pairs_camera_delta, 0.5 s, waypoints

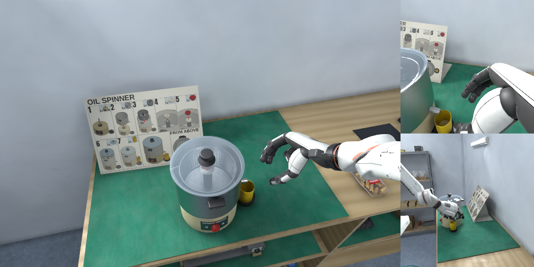R 218 109 739, -47 63 62, -6 -73 69, 57, tips 21 27 176, 34 105 178, 9 106 178, -14 57 94, -30 55 85. Base. Camera 789, -4 -70 -71

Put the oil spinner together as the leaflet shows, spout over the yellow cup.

position x=+37 y=-40 z=-31 rotation rx=-0.6 ry=-0.3 rz=-0.4 grip=+1 thumb thumb_x=+0 thumb_y=+0 thumb_z=+0 index index_x=+0 index_y=+0 index_z=+0 ring ring_x=+0 ring_y=+0 ring_z=+0 little little_x=+1 little_y=+0 little_z=+0
